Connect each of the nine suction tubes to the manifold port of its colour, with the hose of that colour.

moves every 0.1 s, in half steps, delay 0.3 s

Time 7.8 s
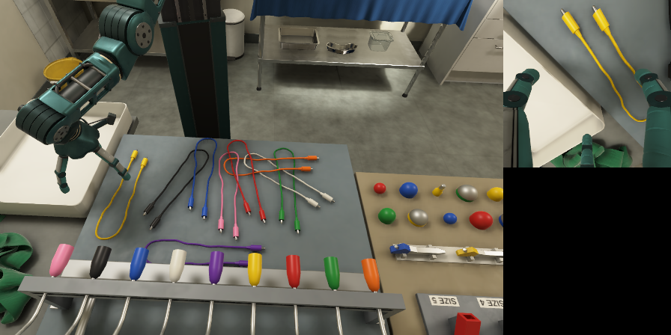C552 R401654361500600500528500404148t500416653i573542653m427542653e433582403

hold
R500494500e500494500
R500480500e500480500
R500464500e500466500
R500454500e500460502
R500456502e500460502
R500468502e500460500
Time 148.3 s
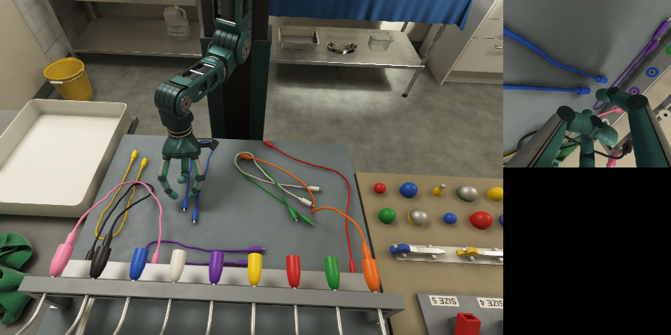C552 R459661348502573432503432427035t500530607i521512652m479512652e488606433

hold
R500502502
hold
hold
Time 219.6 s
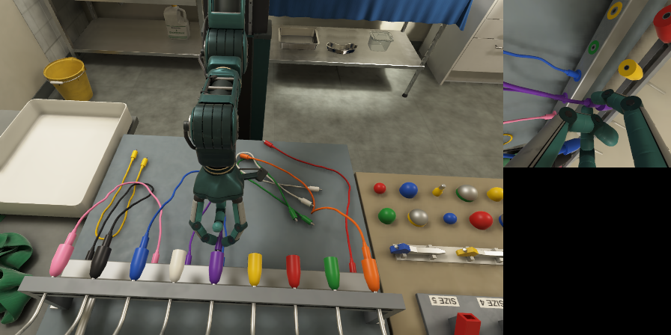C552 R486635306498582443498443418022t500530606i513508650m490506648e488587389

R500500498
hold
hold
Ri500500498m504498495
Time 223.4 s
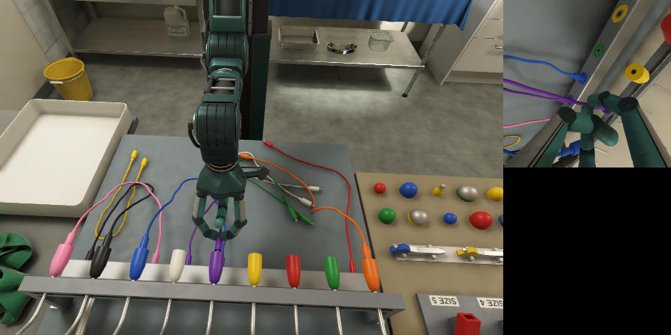C552 R487637309496582443495443418016t500530606i508505647m491505648e488589393

R500488455
R499490460
R499488460
R499488464
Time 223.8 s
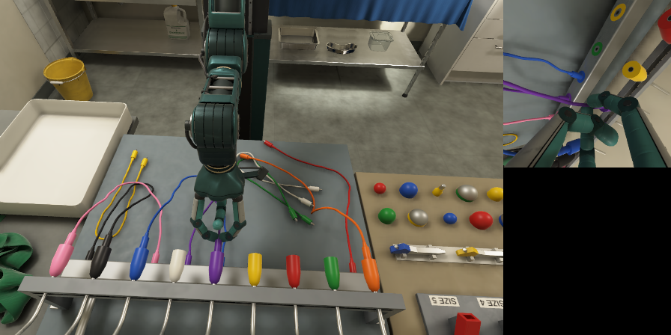C552 R486636308497583444496444417016t500530606i508505647m491505647e488587389

R499492486
R501496506
R501498504
R501498494
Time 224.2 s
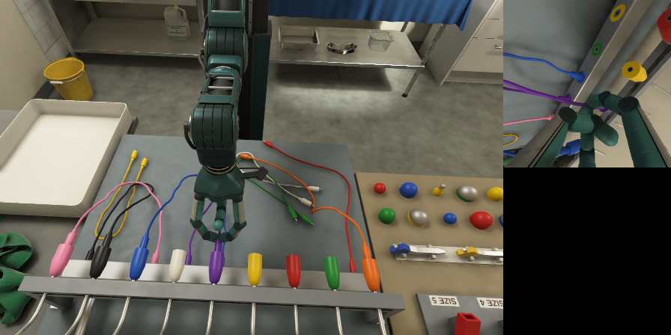C552 R486636308498583445496445417016t500530606i508505647m491505647e488586389

hold
hold
hold
hold
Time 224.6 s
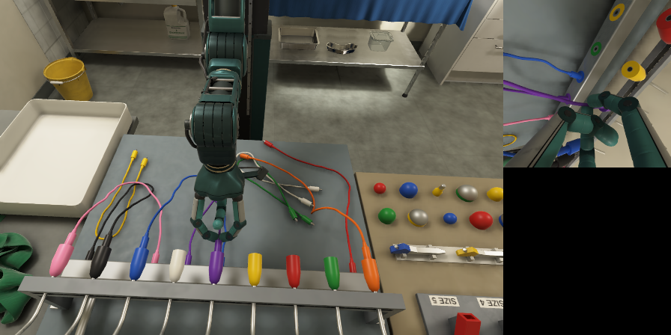C552 R486636308498582443496443418016t500530606i508505647m491505648e488589392

Ri497498497m504498496
Ri511506498m489506498
hold
Ri511506498m489506498
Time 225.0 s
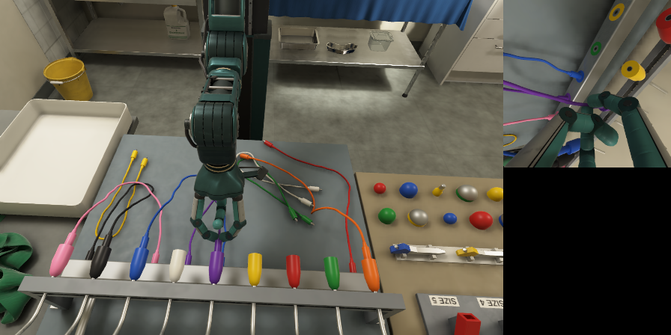C552 R486636308498582443496443418016t500530606i508505647m491505648e488588391

R500500498i514508502m488507501
Ri506503505m495503504
Ri499500505m501500505
Ri495497504
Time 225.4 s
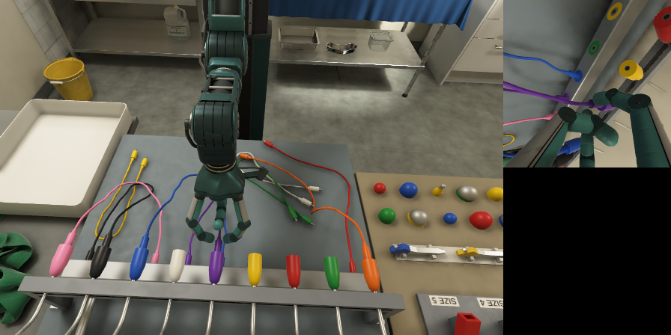C552 R486635307498581442496442419031t500530606i517510645m482510645e488588391

Ri497498503m503498503
hold
hold
hold
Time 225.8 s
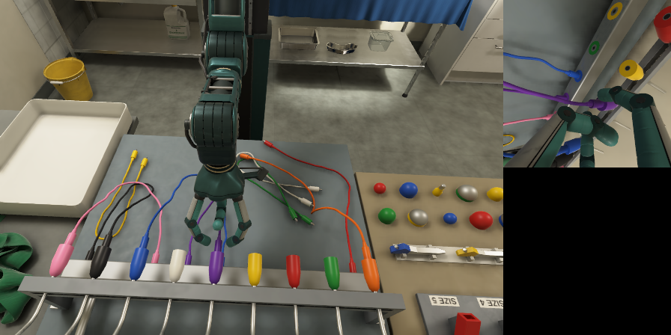C552 R486635307498581442496442419037t500530606i522513650m478513650e488588391

R505490513492498501500
R512480530484494501500
R526476542480484500500i499500500
R539476544480476502500
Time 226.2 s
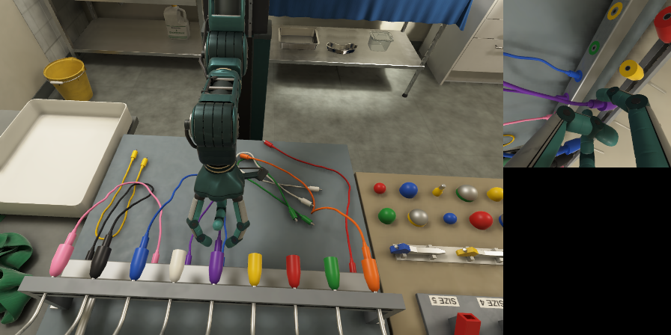C552 R486635307498581441497441419036t500530606i521512652m479512652e488588391

R548488550486472501500
R553502553492470499500
R554516561496468501500m500500501
R551526568498468502500
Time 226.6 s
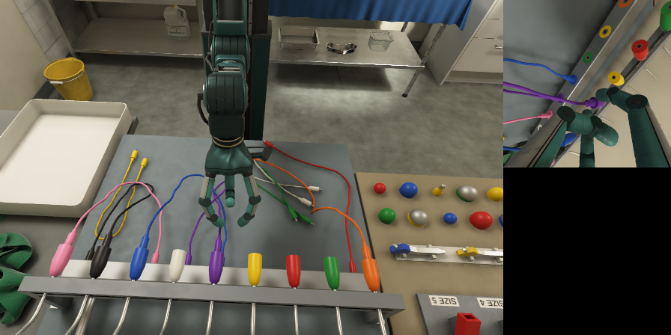C552 R493630316506572431507431428035t500530606i521512652m479512652e489596404

R550534572500468502500
R548538571502468500500
R547542569502470500500
R547546567500472502500
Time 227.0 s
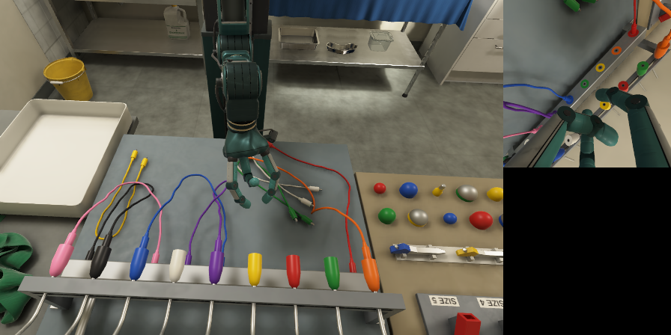C552 R505634330522570432525429434035t500530606i520512652m479512653e491602418

R545548567500472502500
R545546565500470500500
R539538558500474500500
R531532545500480500500
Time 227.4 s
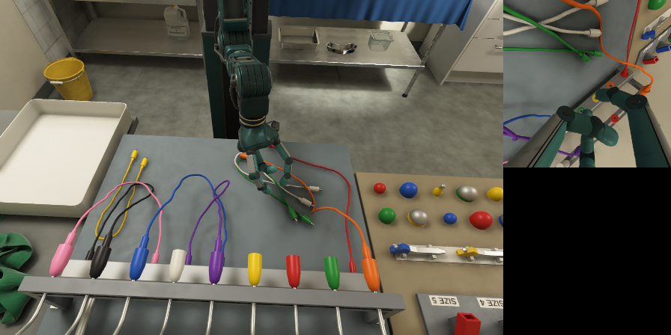C552 R516644345535571439540430441035t500530606i520512652m479512653e490605431

R517518525
hold
hold
hold
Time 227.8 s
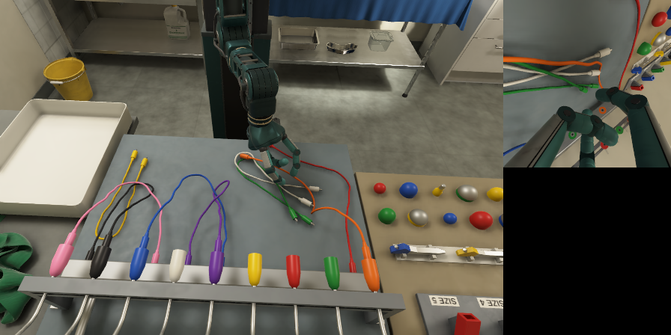C552 R524651357545571446549430449035t500530606i520512652m479512653e489606441

hold
R500500500 B501500500
B510500500
B524500500
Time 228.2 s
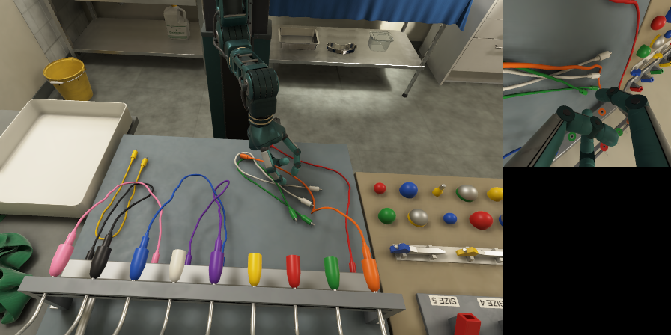C552 R524652357545571446549430449035t500530606i520512652m479512653e489606442

B537500500
B542500500
B537500500
B523500500
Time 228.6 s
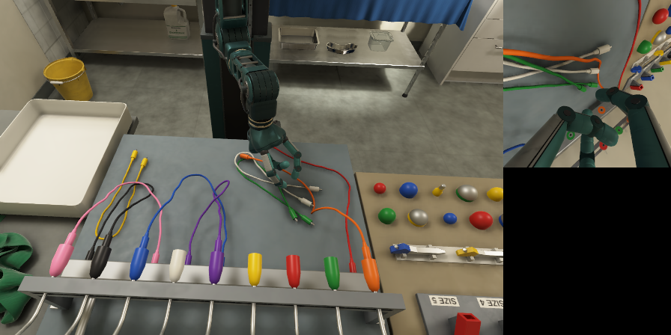C552 R524651352545571446549429449035t500530606i520512652m479512653e488606437

hold
hold
hold
hold
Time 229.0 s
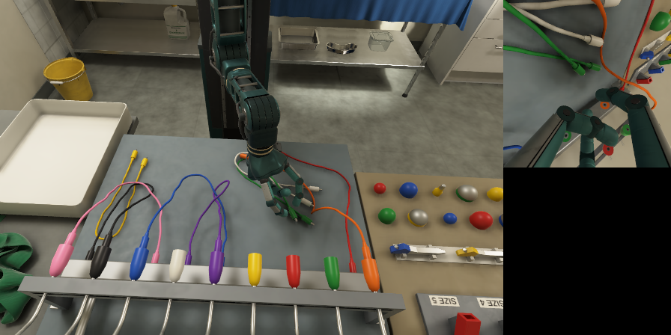C552 R524653335545572447549430448035t500530606i520512652m479512653e488606422

hold
hold
hold
hold
